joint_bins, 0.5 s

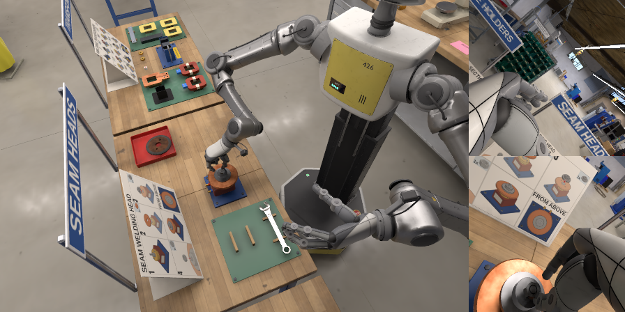R joints 45 54 -74 122 22 -92 109, 579 -236 133, 0 0 -100, 87 -50 0, 12, tips 15 30 134, 16 70 136, 7 47 80, -11 44 71. L joints 27 62 -11 123 70 -31 99, 648 224 534, 16 -99 -4, -98 -17 6, 104, tips 9 10 133, 25 -112 135, 7 -113 135, -11 -113 131. Torso joints 858. Base. Camera 927 370 1121, -35 -49 -80, -75 65 -7

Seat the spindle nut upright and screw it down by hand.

132 114 128 121 129 120 129 24 128 129 128 128 128 128 128 128 128 128 128 128 128 128 128 128 127 128 129 255 128 128 128 128 128 128 128 128 128 128 128 128 128 128 128 128
